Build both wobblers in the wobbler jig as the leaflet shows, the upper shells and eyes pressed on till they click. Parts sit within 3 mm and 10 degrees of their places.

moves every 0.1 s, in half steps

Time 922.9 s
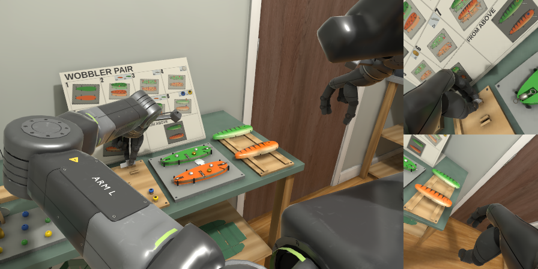C529 R591578419500600500465500594054t515512624i524581625m506582626r490540566l478540559e672551373 L446615423482598490548500412000t515462625i524447626m506447626r490460566l478461559e444554331

hold
Lt501492498i499504499m500505498r500500497l501500497
Lr500500497
Ll500500498
Lr500500497l500500498
L501496498
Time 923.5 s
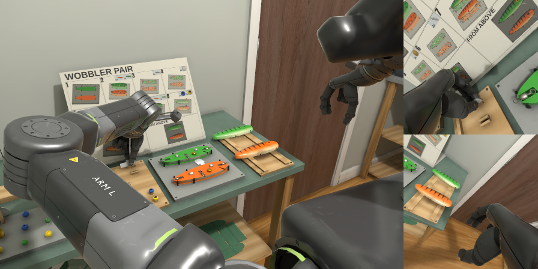C529 R591578419500600500465500594054t515512624i524581625m506582626r490540566l478540559e672551373 L446615423482598490548500412000t515461625i524447626m507447626r491460561l479461555e444554331

L501484498
L503470497500502500500r499499499l500499499
L516450494499512497500
L536442493496522494500e502472492
L568452487493528492500
